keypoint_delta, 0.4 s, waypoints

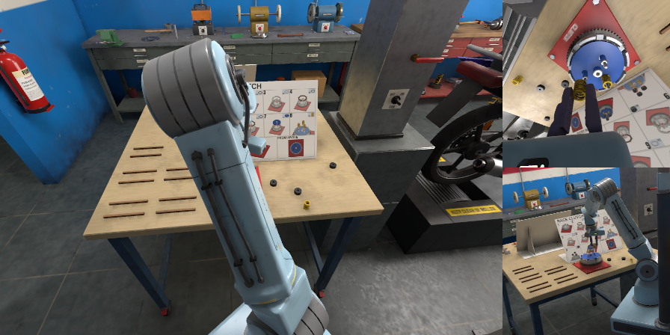R -34 464 557, 0 100 0, -90 0 44, 18. Head -40 42. Camera 611, 0 67 74, 100 0 0

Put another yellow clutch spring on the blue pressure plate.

R458499511492499503510499497 E501500
